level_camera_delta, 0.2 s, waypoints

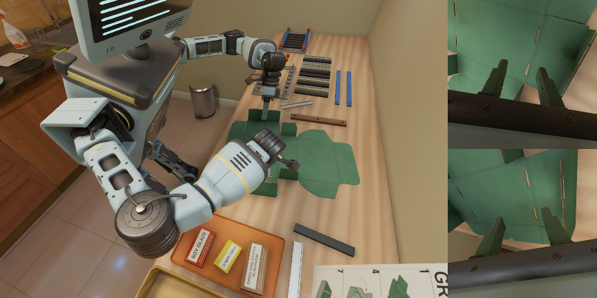R 87 576 433, 3 91 42, -22 42 -88, 56. L 133 580 694, -14 91 -38, 17 40 90, 44. Base. Camera 677, -5 75 66, 100 7 0

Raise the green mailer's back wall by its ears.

R527497501487498511494 L513509491518501505500 B500500500
